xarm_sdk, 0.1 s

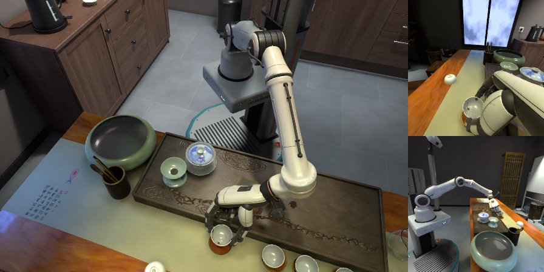R 494 650 780, 43 30 -85, 57 -82 0, 35, tips 21 28 177, 21 105 178, 9 64 89, -15 60 80, -31 60 72. Camera 687 895 1623, -29 -56 -78, -89 45 1
arm.set_servo_cartesian([494.3, 649.7, 779.7, 180.0, -31.3, 34.6])
arm.set_gripper_position(219)
arm.move_thumb(21.4, 28.0, 176.6)
arm.move_index(21.0, 104.8, 177.7)
arm.move_middle(9.3, 64.1, 89.1)
arm.move_ring(-14.6, 60.2, 79.9)
arm.move_little(-31.5, 59.9, 72.4)

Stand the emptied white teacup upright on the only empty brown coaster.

arm.set_servo_cartesian([494.4, 649.6, 780.0, 180.0, -31.2, 34.7])
arm.set_gripper_position(125)
arm.move_thumb(22.0, 38.9, 174.9)
arm.move_index(22.1, 94.4, 176.0)
arm.move_middle(9.3, 64.1, 89.0)
arm.move_ring(-14.9, 60.6, 79.8)
arm.move_little(-30.9, 59.8, 72.3)
